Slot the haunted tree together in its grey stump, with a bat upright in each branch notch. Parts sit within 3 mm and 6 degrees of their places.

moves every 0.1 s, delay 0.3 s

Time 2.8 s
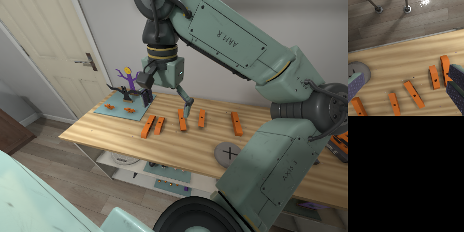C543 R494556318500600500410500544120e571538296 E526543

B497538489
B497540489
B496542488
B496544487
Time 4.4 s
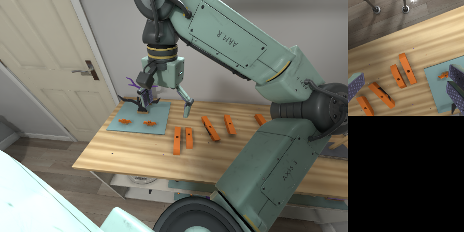C543 R494556318500600500410500544120e572538296 E526543

B496539489
B497538490
B497536490
B497534490
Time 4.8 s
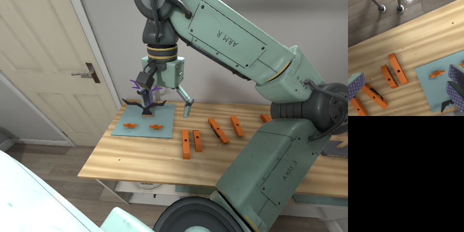C543 R494556318500600500410500544120e572538296 E526543

B497531491
B498528492
B498525493
B498523494
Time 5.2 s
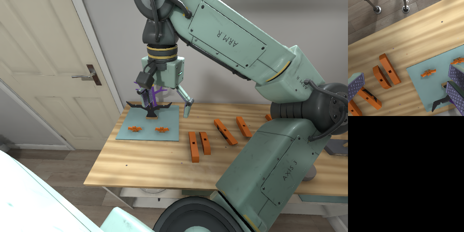C543 R494556318500600500410500544120e572538296 E526543

B498520494
B499517495
B499513496
B499510497
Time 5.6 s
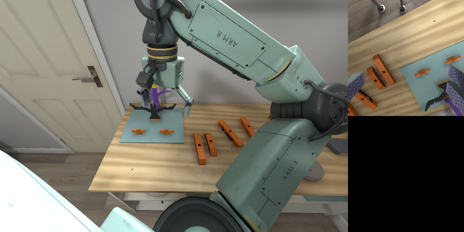C543 R494556318500600500410500545120e571538296 E526543

B499507498
hold
hold
hold
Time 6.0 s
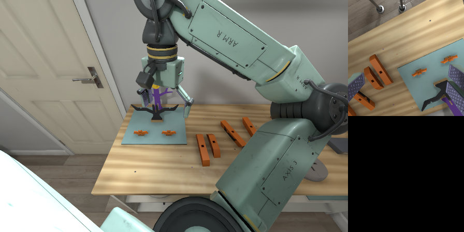C543 R494556318500600500410500544120e570538296 E526543

hold
hold
E498500
E483500
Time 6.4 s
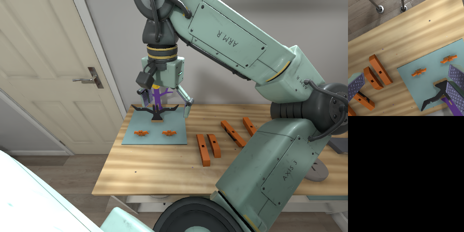C543 R494556318500600500410500545120e570538296 E526543

E461500
E443500
E446500
hold
hold
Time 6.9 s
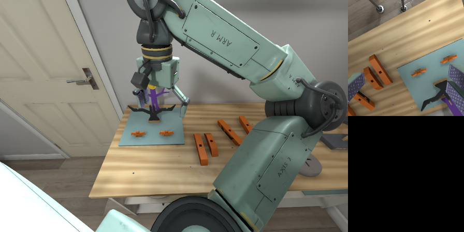C543 R489556317500600500408500540120e566538300 E523543

hold
hold
hold
hold
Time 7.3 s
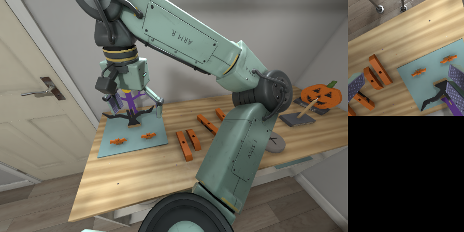C543 R473556314500600500402500522120e552538311 E513543

hold
R495508508500504500460
R490516516500509500460
R484523525500514500460
R480524529500516500460
R478523531501517500460
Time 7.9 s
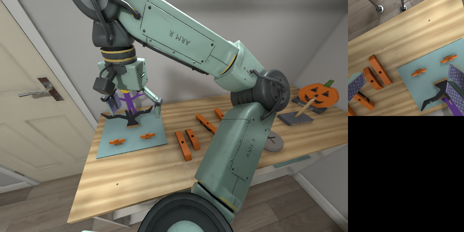C543 R472557315500600500403500523120e552538311 E512543

R478521532501518500460
R478520532501518501460
R478519533501519501460
R478518533501519501460
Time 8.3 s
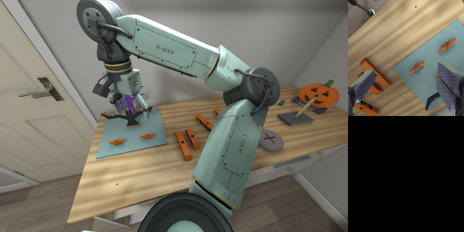C543 R464567326501600500410501545091e547538314 E512543

R478518533501519500467
R479517532501518500500
R479517532501518501500
R480517532501518501500
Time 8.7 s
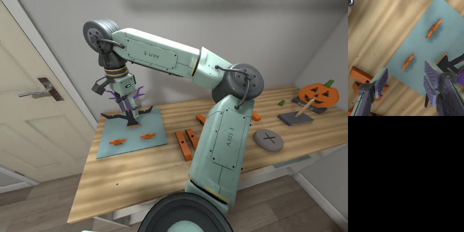C543 R455575340501600499426501567054e539538319 E512543

R481518531501518501500
R481518531501518501500
R483517530501517500500
R486515526501515500500
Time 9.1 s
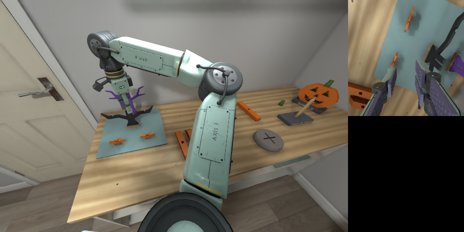C543 R447582354501600499446501584030e529539323 E512543

R488513521501512501500
R493510514501508501500
R496507509501505500500
R498504504
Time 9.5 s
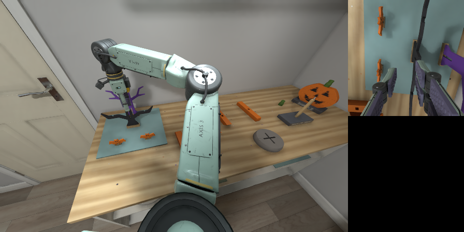C543 R440589366501600499468501595030e520542327 E512543

hold
R499500500500500501500
hold
R500500500
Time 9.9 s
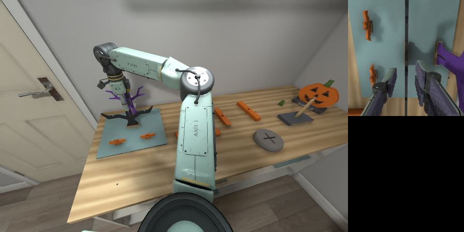C543 R438593370501600500476500597030e516544328 E512543

hold
R500501500500500500485
R501509500
R501519500
R501524500
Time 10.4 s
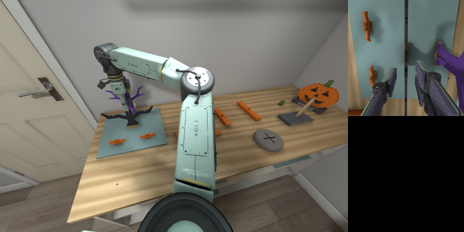C543 R438593370500600500476500597030e517544328 E512543

R500522500
R500517500
R500511500
R500505500
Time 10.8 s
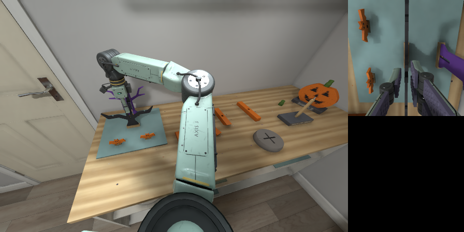C543 R438599370500600500476500597015e518547329 E512543

hold
hold
R500500500500500500485
hold
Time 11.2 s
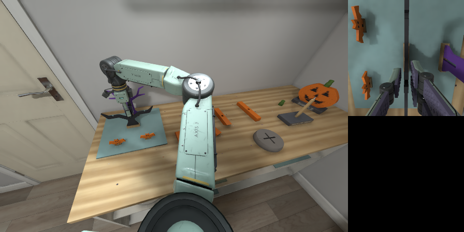C543 R438604370500600500476500597015e519549330 E512543

hold
hold
hold
hold
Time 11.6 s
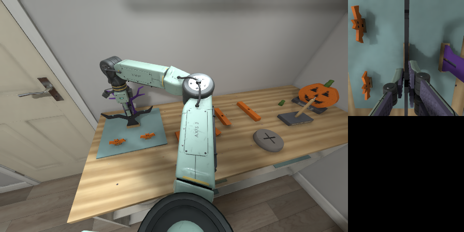C543 R438604370500600500476500597006e519549330 E512543

hold
hold
hold
hold
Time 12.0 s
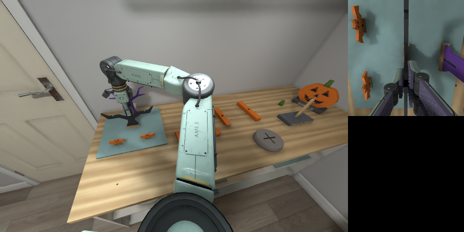C543 R438604370500600500476500597005e519549330 E512543

R500490500
R502480500
R512476498
R525479496500501499500
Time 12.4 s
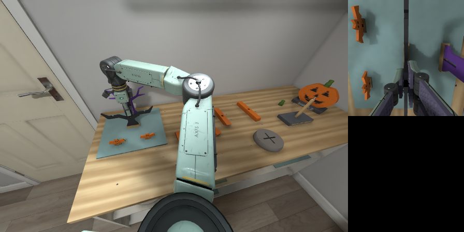C543 R438604370500600500476500597005e519549330 E512543

R540482495
R550486493500501500500
R554489492499502500500
R556490492499502499500
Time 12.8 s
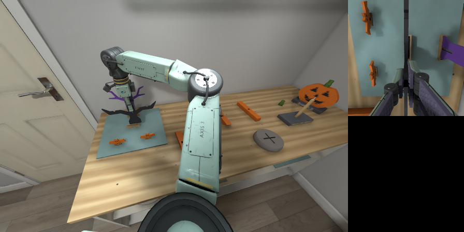C543 R445595369500600501477499597005e523545328 E512543

R556492492
R557493492500501499500
R556494492
R556494492499501499500
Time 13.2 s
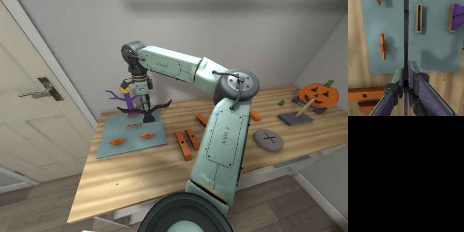C543 R468590366501600501479499598005e541542320 E512543

R556495492
R556496492499502500500e532501468
R556497492
R557496493
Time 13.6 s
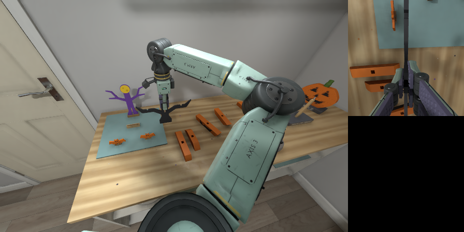C543 R492587362501600501480499598005e559542308 E512543

R555497493500501499500
R556498493
R555498492
R557499492
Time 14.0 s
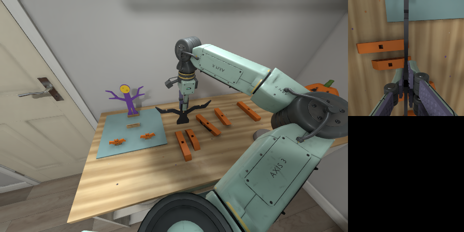C543 R516586359500600501482500598005e572543294 E512543

R556500492499501500500
R557500492
R555500493500501499500
R557501493
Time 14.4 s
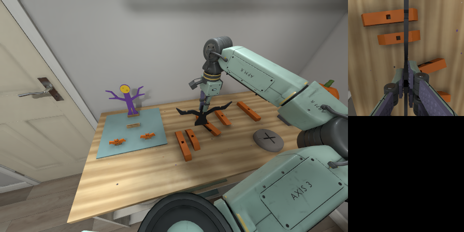C543 R539585356501600501483500598005e581547281 E512543

R556502493500501499500e506497476
R557503492500501500500e503491476
R556503492e503495481
R556503493
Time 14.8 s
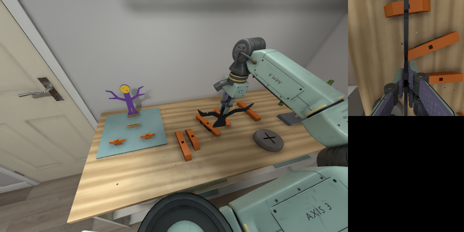C543 R563585352501600500484500599005e586550270 E512543

R557505493500501499500
R556506493
R554506493
R556507493
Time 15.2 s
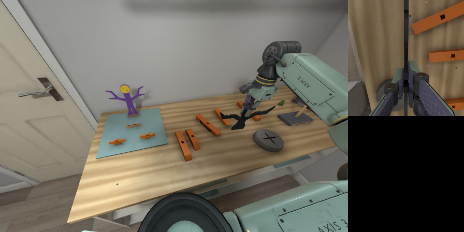C543 R587587349500600500485500599005e588549262 E512543

R556509493
R553510494
R543510495500501499500
R535509496
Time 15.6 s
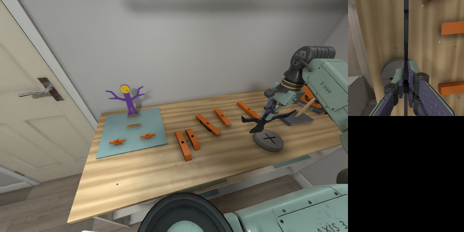C543 R611590346500600500485500599005e589552261 E512543

R524508498
R515506499
R506503501
hold
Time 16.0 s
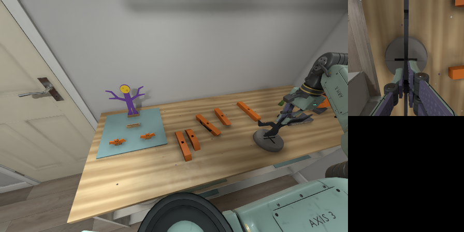C543 R628594343500600500486500599005e589555265 E512543

hold
hold
hold
R499501501
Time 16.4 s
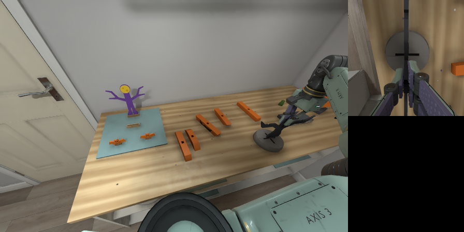C543 R631595343501600500486500599005e589556266 E512543

R499503501500500501500
R498504502
R499504501
R499505501
R500505500
R500505500
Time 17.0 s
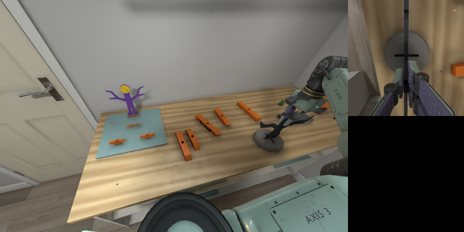C543 R630596344500600500486500599005e589556266 E512543

R500505500
R500506500
R500505500
R500505500
